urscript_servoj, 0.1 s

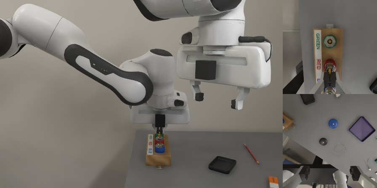R joints 8 5 5 105 0 70 13, 632 -227 271, 0 0 -100, 0 -100 0, 80. L joints 21 43 3 76 -19 58 82, 767 95 89, 17 19 -97, 75 -66 0, 3. Camera 186 -541 381, 61 77 -19, 79 -62 0
servoj([0.1456, 0.0887, 0.0859, 1.8275, -0.0081, 1.2257, 0.2336]) # right
rq_move(0) # right
servoj([0.3685, 0.7482, 0.0549, 1.3273, -0.3386, 1.0112, 1.4358]) # left
rq_move(247) # left

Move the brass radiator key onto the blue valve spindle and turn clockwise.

servoj([0.3686, 0.7407, 0.0555, 1.3242, -0.3364, 1.0215, 1.4325]) # left
rq_move(255) # left
